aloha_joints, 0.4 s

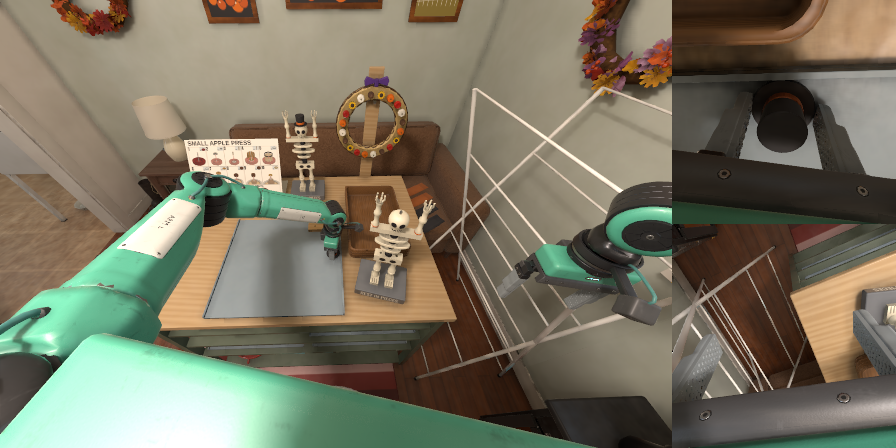R joints -23 123 18 136 107 -64 54, 389 -324 345, 0 0 -100, 0 100 0, 110. L joints 78 20 -115 72 -94 59 -35, 646 122 24, 1 0 -100, -100 0 -1, 51. Torso joints 730. Base. Head 11 47. Camera 134 14 746, 67 13 -73, 19 -98 0
[1.355, 0.349, -2.002, 1.251, -1.638, 1.025, -0.602, 0.47, -0.394, 2.141, 0.323, 2.378, 1.865, -1.111, 0.942, 1.00, 0.730, 0.000, 0.000, 0.000, 0.188, 0.820]

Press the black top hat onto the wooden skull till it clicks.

[1.355, 0.348, -2.002, 1.250, -1.638, 1.026, -0.602, 0.21, -0.394, 2.141, 0.323, 2.378, 1.865, -1.111, 0.942, 1.00, 0.730, 0.000, 0.000, 0.000, 0.187, 0.820]
